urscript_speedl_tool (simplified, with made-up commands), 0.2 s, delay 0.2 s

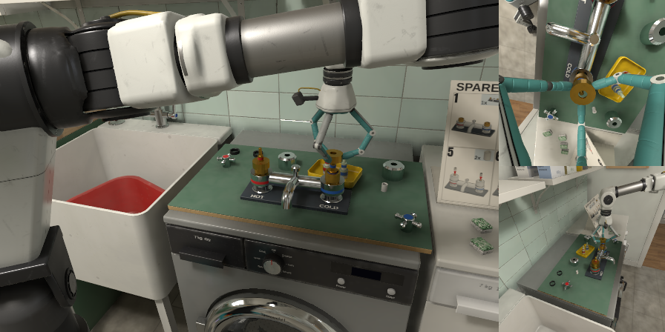R 170 420 745, 0 100 0, 57 0 82, 37, tips 0 -23 165, 23 13 167, -22 12 167. Base. Camera 1383, -3 48 88, 100 6 0

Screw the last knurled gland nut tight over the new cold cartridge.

speedl(in_tool([0.000, 0.000, 0.000, 0.00, 0.00, 0.00]), a=5)
rq_move(222)
set_thumb([0.000, 0.000, 0.000])
set_index([0.000, 0.000, 0.000])
set_middle([0.000, 0.000, 0.000])
set_base([0.000, 0.000, 0.00])
